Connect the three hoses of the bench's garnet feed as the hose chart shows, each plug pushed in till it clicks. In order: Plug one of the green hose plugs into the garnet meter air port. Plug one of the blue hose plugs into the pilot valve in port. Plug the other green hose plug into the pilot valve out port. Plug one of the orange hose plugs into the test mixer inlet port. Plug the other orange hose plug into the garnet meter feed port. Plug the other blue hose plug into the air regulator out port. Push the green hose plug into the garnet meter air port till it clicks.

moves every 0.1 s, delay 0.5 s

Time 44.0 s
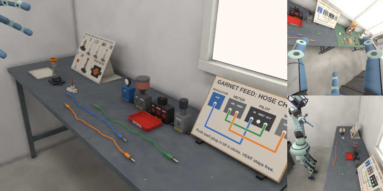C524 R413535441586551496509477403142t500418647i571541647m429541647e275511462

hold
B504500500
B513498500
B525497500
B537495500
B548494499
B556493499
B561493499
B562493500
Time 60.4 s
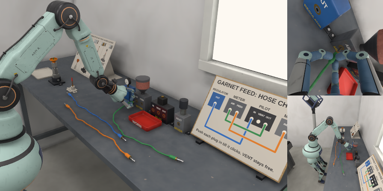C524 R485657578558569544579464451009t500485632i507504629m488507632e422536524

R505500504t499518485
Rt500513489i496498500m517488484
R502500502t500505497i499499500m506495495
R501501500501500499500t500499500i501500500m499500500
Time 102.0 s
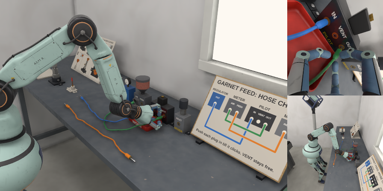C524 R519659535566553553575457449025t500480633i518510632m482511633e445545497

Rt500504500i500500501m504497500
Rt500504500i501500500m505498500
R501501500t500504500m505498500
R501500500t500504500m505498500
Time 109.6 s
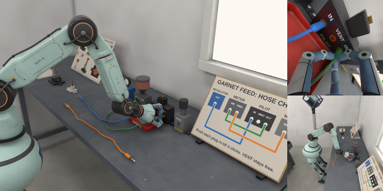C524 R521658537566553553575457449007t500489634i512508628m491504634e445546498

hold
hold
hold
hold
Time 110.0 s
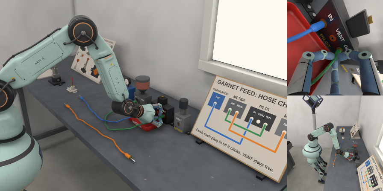C524 R521658537566553553575457449007t500489634i512508628m491504634e445546498

hold
hold
hold
hold
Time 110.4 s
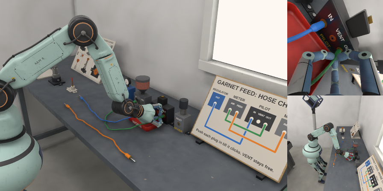C524 R521658537566553553575457449007t500489634i512508628m491504634e445546498

hold
hold
hold
hold
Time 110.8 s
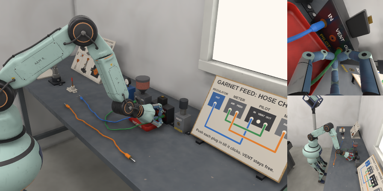C524 R521658537566553553575457449007t500489634i512508628m491504634e445546498

hold
hold
hold
hold
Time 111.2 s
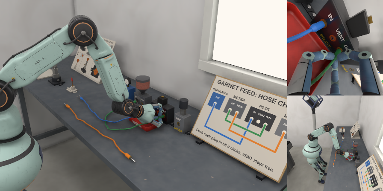C524 R521658537566553553575457449007t500489634i512508628m491504634e445546498

hold
hold
hold
hold
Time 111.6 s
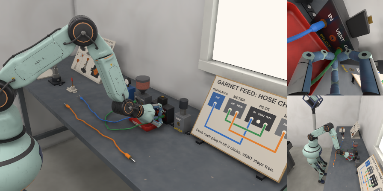C524 R521658537566553553575457449007t500489634i512508628m491504634e445546498

hold
hold
hold
hold
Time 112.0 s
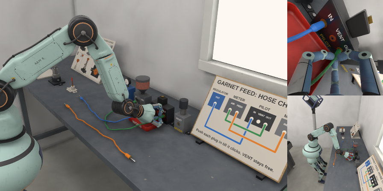C524 R521658537566553553575457449007t500489634i512508628m491504634e445546498

hold
hold
hold
hold
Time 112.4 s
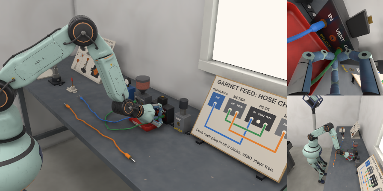C524 R521658537566553553575457449007t500489634i512508628m491504634e445546498

hold
hold
hold
hold
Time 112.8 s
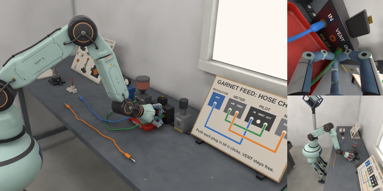C524 R521658537566553553575457449007t500489634i512508628m491504634e445546498

hold
hold
hold
hold
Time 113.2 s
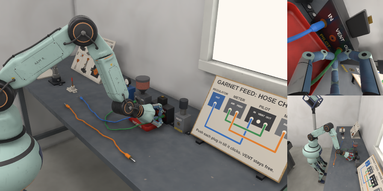C524 R521658537566553553575457449007t500489634i512508628m491504634e445546498

hold
hold
hold
hold
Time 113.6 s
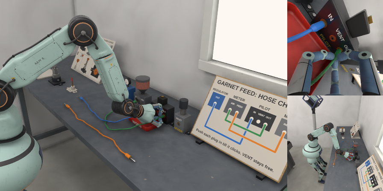C524 R521658537566553553575457449007t500489634i512508628m491504634e445546498

hold
hold
hold
hold
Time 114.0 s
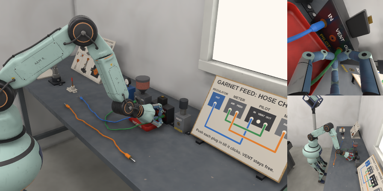C524 R521658537566553553575457449007t500489634i512508628m491504634e445546498

hold
hold
hold
hold
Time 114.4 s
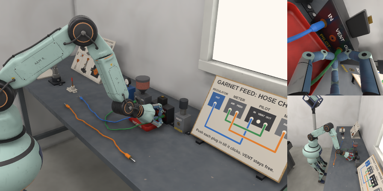C524 R521658537566553553575457449007t500489634i512508628m491504634e445546498

hold
hold
hold
hold
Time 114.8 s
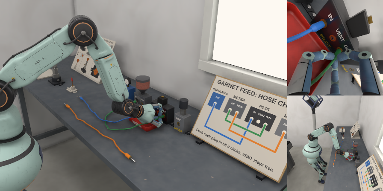C524 R521658537566553553575457449007t500489634i512508628m491504634e445546498

hold
hold
hold
hold
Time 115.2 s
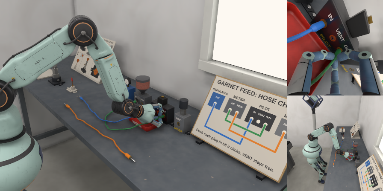C524 R521658537566553553575457449007t500489634i512508628m491504634e445546498

hold
hold
hold
hold
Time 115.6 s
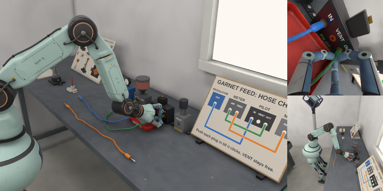C524 R521658537566553553575457449007t500489634i512508628m491504634e445546498

hold
hold
hold
hold
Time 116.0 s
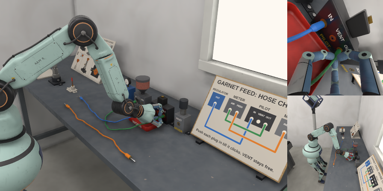C524 R521658537566553553575457449007t500489634i512508628m491504634e445546498

hold
hold
hold
hold
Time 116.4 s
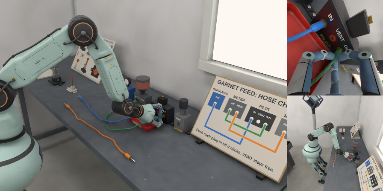C524 R521658537566553553575457449007t500489634i512508628m491504634e445546498

hold
hold
hold
hold
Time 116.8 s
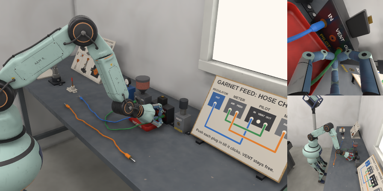C524 R521658537566553553575457449007t500489634i512508628m491504634e445546498

hold
hold
hold
hold
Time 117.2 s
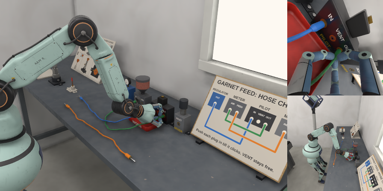C524 R521658537566553553575457449007t500489634i512508628m491504634e445546498

hold
hold
hold
hold
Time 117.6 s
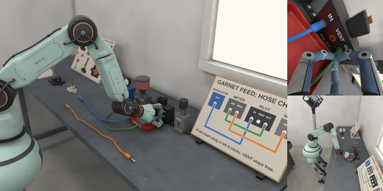C524 R521658537566553553575457449007t500489634i512508628m491504634e445546498

hold
hold
hold
hold
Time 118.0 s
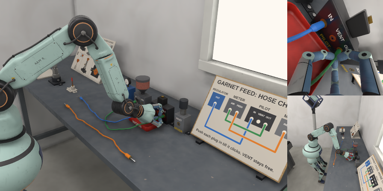C524 R521658537566553553575457449007t500489634i512508628m491504634e445546498

hold
hold
hold
hold
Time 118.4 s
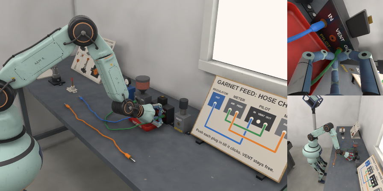C524 R521658537566553553575457449007t500489634i512508628m491504634e445546498

hold
hold
hold
hold
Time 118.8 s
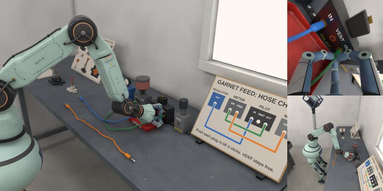C524 R521658537566553553575457449007t500489634i512508628m491504634e445546498

hold
hold
hold
hold
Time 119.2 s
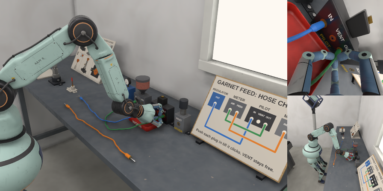C524 R521658537566553553575457449007t500489634i512508628m491504634e445546498

hold
hold
hold
hold
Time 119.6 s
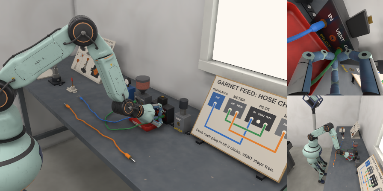C524 R521658537566553553575457449007t500489634i512508628m491504634e445546498

hold
hold
hold
hold
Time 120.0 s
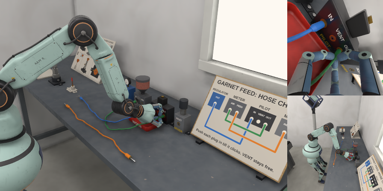C524 R521658537566553553575457449007t500489634i512508628m491504634e445546498

hold
R499500500m530484462
R500499500t500520481i478487482m526486470
R498493495500502500500t500506492i491494496m510495488
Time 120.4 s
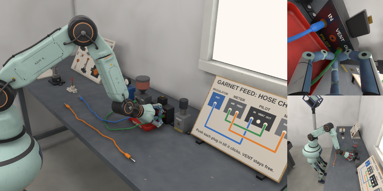C524 R521658537566553553575457449007t500489634i512508628m491504634e445546498

R496484488500504499500t500492498i504502503m494505497
R498474476500510498500t500490499i508504504m490507498
R502469466499517497500t500491498m488508501
R504475464498521498500t500495500i506504503m492505502
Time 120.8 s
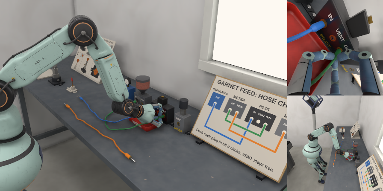C524 R521658537566553553575457449007t500490634i512508628m491504634e445546498

R505481465499523499500t500499500m498502501
R503485464499524500500
R499488462498524501500
R494492463499524502500
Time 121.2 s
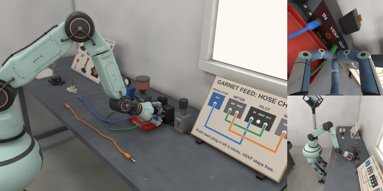C524 R520650530573551546568456441019t500481632i515508631m486508631e440537496

R490494464500524503500
R485497466500523504500
R481499467500523506500
R476501470501523507500
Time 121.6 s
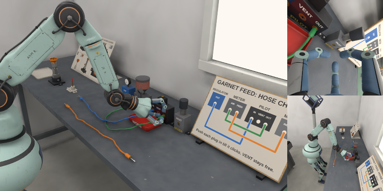C524 R522642513584551518545454423027t500478633i518511632m481511632e433531496

R473502473502523507500
R469504477503523508500
R465507480505522509500
R462510485506521510500
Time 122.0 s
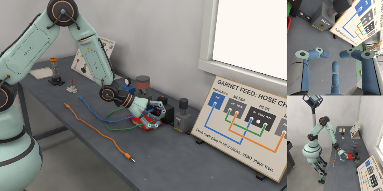C524 R517640497583555490519456412027t500478633i518511632m482511632e428526496

R461514489507521510500
R462517494507519509500
R465520497507517509500
R472523499506514507500
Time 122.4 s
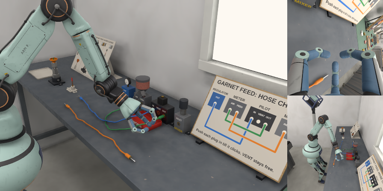C524 R504641485569565467494461408027t500478633i518511632m482511632e423522496

R479523500504510505500
R488518501502505503500
R495512501501502502500
R499507500501501501500
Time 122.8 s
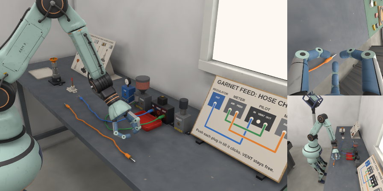C524 R487648481549576458472468409027t500478633i518511632m482511632e422521497

R500504500
hold
R500500500
hold
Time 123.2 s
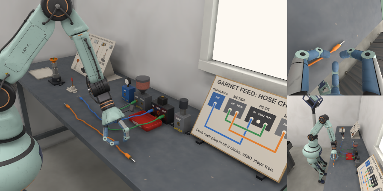C524 R479656481539581457463471412027t500478633i518511632m482511632e425525500

hold
hold
hold
hold
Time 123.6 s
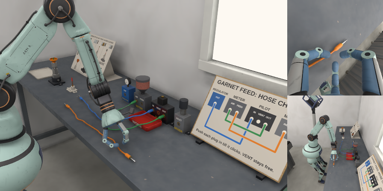C524 R479658481538582457462471412027t500478633i518511632m482511632e426525500

hold
hold
hold
hold
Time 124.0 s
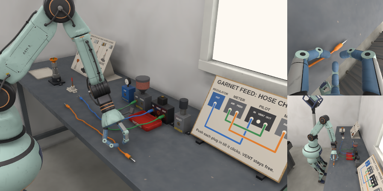C524 R479658481538582457462471412027t500478633i518511632m482511632e426525500

hold
hold
hold
hold
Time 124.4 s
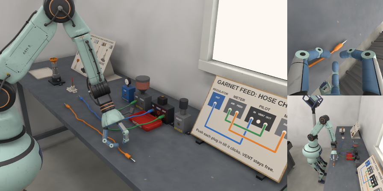C524 R479658481538582457462471412027t500478633i518511632m482511632e426525500

hold
hold
hold
hold
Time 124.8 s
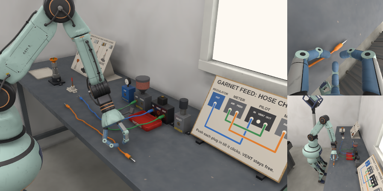C524 R479658481538582457462471412027t500478633i518511632m482511632e426525500

hold
hold
hold
hold
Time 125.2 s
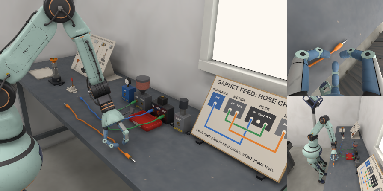C524 R479658481538582457462471412027t500478633i518511632m482511632e426525500

hold
hold
hold
hold
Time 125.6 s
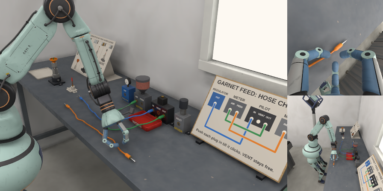C524 R479658481538582457462471412027t500478633i518511632m482511632e426525500

hold
hold
hold
hold
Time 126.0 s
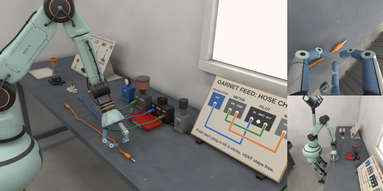C524 R479658481538582457462471412027t500478633i518511632m482511632e426525500

hold
hold
hold
hold
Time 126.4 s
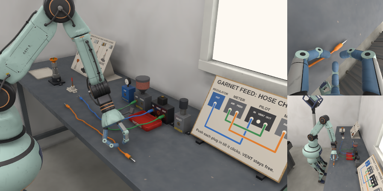C524 R479658481538582457462471412027t500478633i518511632m482511632e426525500

R502502497500501500500
R504505494500502500500
R508506490500503500500
R510507487500503500500
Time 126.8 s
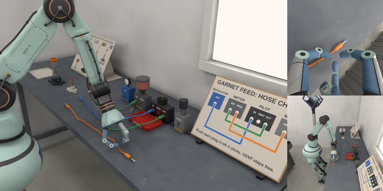C524 R479658481538582457462471412027t500478633i518511632m482511632e426525500

R511508486
R510508487
R507509491
R504510495
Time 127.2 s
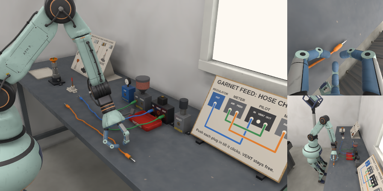C524 R481659479537582456461471413027t500478633i518511632m482511632e428527499

R501510498
R500508500
hold
R500503500
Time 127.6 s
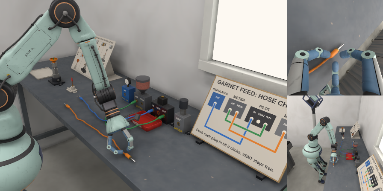C524 R485663473536582455459471414027t500478633i518511632m482511632e433530496

hold
Rt500505501i496497500m504497500
hold
hold
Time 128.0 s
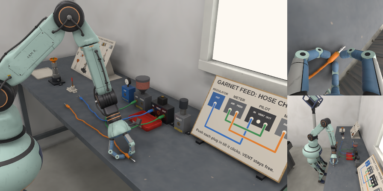C524 R486666473537582456459472413026t500479632i518511632m482511632e435532497

Rt500504500i496498500m504497500
Rt500504500i496498500m504497500
Rt500499500i496498500m500499500
Rt500500499i498499499m501498499
Rt500502498i496497497m504497497
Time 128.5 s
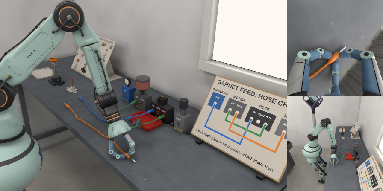C524 R486666473537582456459472413018t500484632i515509632m485509632e435532497

Rm505497497
hold
R500503500i497499499
Rt500503498i497499499m504497497
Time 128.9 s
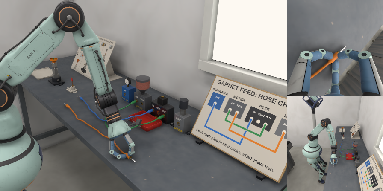C524 R486666473537582456459472413015t500485633i513508633m487508633e435533497

Rm504496497
hold
hold
R499499499t500504497i497498499m505495495
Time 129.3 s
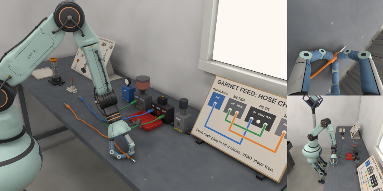C524 R486666473537582456459471413012t500485632i512506631m488508632e435533497

R499494499
R500489500t500504498i498499500m505495496
R500485500t500503498i501500502m503495497
R500484500
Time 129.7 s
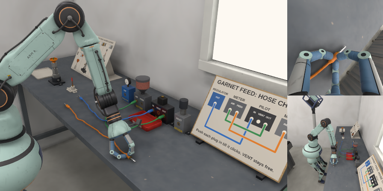C524 R486666473537582456459472413012t500486632i511506630m488508632e435533497

R500484500
R500490500500501500500
hold
hold
